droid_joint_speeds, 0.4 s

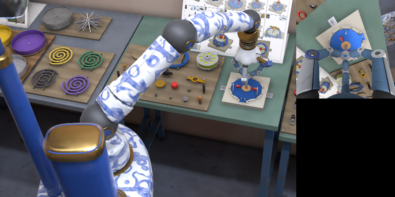R joints 59 52 14 67 -13 62 -149, 428 -462 71, 0 -1 -100, -25 97 -1, 24, tips 0 -21 133, 17 9 132, -17 10 133. Torso joints 511. Base. Camera -878 -301 1317, 69 11 -71, 5 -99 -10

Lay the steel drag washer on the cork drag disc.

[0.00, 0.01, 0.00, 0.03, 0.00, -0.04, 0.00, 0.94, 0.000, 0.000, 0.000, 0.000, 0.000, 0.000, 0.000, 0.000, 0.000, 0.000, 0.000, 0.000, 0.000]
